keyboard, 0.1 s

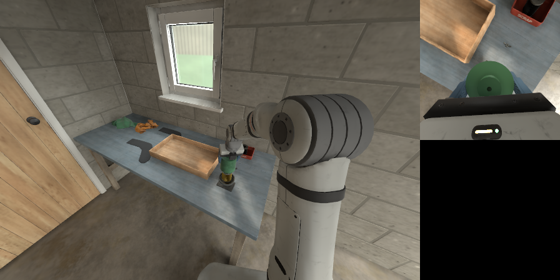R 98 520 554, -4 95 30, 99 0 12, 84. Base. Camera 727, 0 58 82, 100 0 0

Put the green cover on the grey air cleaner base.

> f13 x10
